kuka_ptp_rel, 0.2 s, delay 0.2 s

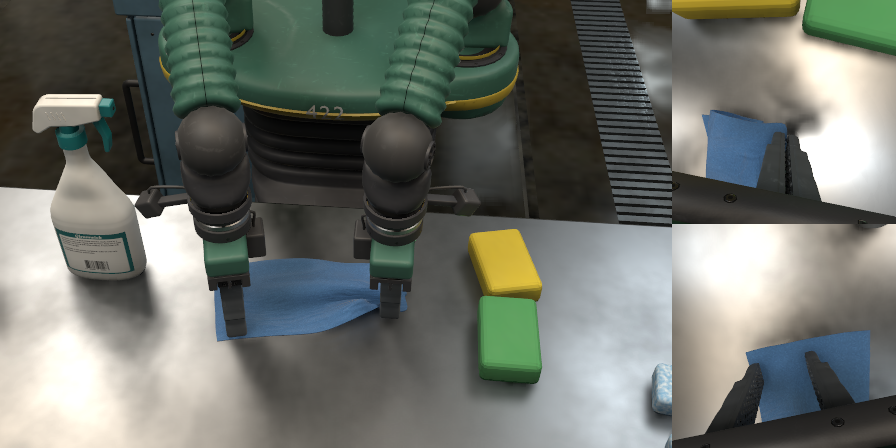R joints -11 40 5 90 -4 50 92, 533 -76 5, 0 0 -100, -97 -26 0, 48. L joints -1 38 12 95 -9 51 -73, 505 116 3, -7 0 -100, 100 1 -7, 3. Torso joints 614. Base. Camera 1203 132 786, -73 -9 -68, -11 99 -1

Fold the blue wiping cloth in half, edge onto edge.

R: PTP_REL {A1 -0.20, A2 0.12, A3 0.00, A4 -0.15, A5 -0.03, A6 0.09, A7 0.11}
R: GRIP(28.9)
L: PTP_REL {A1 0.03, A2 0.04, A3 0.00, A4 -0.06, A5 0.01, A6 0.04, A7 -0.04}
L: GRIP(5.7)
